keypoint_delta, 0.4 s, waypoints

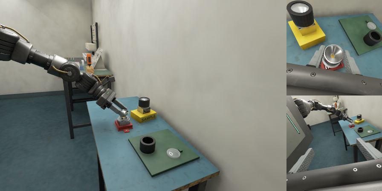R -32 85 -104, -35 22 91, 94 2 35, 110. L -78 312 634, 79 61 -5, -7 1 -100, 47. Camera 391, 2 34 94, 100 -5 0

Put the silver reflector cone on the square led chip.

R500500500 L500506500500500505500500495
